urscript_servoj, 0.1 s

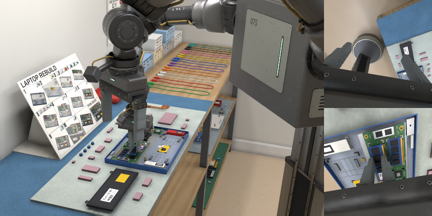R joints 79 56 -121 117 -56 -23 -90, 362 -375 53, 0 0 -100, 82 -57 0, 15. L joints 132 6 -138 100 -43 35 -160, 531 123 371, 0 0 -100, 34 -94 0, 110. Torso joints 841. Base. Camera 742 982 766, -31 -88 -37, -95 31 4
servoj([1.3735, 0.9852, -2.1038, 2.0377, -0.9722, -0.3970, -1.5713]) # right
rq_move(220) # right
servoj([2.3116, 0.1101, -2.4004, 1.7472, -0.7460, 0.6126, -2.7839]) # left
rq_move(0) # left
set_torso([0.841])
set_base([0.000, 0.000, 0.0000])

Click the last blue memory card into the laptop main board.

servoj([1.3644, 0.9795, -2.1034, 2.0269, -0.9640, -0.3990, -1.5766]) # right
rq_move(255) # right
set_base([0.000, 0.000, -0.0002])
